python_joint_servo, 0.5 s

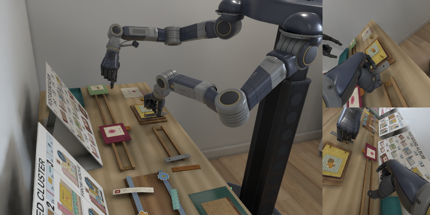R joints 51 74 -72 53 101 -79 -74, 586 -324 142, 5 -1 -100, 35 94 1, 46, tips 15 6 124, 15 88 125, 6 44 74, -10 40 66, -21 39 59. L joints 10 62 -86 77 74 -52 -29, 443 -123 52, 9 1 -100, 0 100 1, 7, tips 18 -31 107, 18 -62 107, 7 -44 65, -10 -42 58, -22 -41 52. Torso joints 589. Base. Camera 815 923 639, -32 -84 -44, -94 33 4
right.servo_j([0.884, 1.292, -1.256, 0.922, 1.767, -1.384, -1.286])
right.gripper.move(0.046)
right.move_thumb(0.015, 0.006, 0.124)
right.move_index(0.015, 0.088, 0.125)
right.move_middle(0.006, 0.044, 0.074)
right.move_ring(-0.010, 0.040, 0.066)
right.move_little(-0.021, 0.039, 0.059)
left.servo_j([0.168, 1.079, -1.503, 1.344, 1.292, -0.909, -0.513])
left.gripper.move(0.007)
left.move_thumb(0.018, -0.031, 0.107)
left.move_index(0.018, -0.062, 0.107)
left.move_middle(0.007, -0.044, 0.065)
left.move_ring(-0.010, -0.042, 0.058)
left.move_little(-0.022, -0.041, 0.052)
torso.move(0.589)
base.move(0.000, 0.000, 0.000)

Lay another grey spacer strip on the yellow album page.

right.servo_j([0.884, 1.292, -1.256, 0.923, 1.767, -1.384, -1.285])
right.move_thumb(0.015, 0.005, 0.124)
right.move_index(0.015, 0.089, 0.125)
right.move_middle(0.006, 0.044, 0.075)
right.move_ring(-0.010, 0.041, 0.066)
left.servo_j([0.082, 1.075, -1.491, 1.262, 1.288, -0.869, -0.511])
left.gripper.move(0.003)
left.move_thumb(0.017, -0.033, 0.106)
left.move_index(0.018, -0.058, 0.107)
left.move_middle(0.006, -0.044, 0.065)
left.move_little(-0.021, -0.041, 0.053)
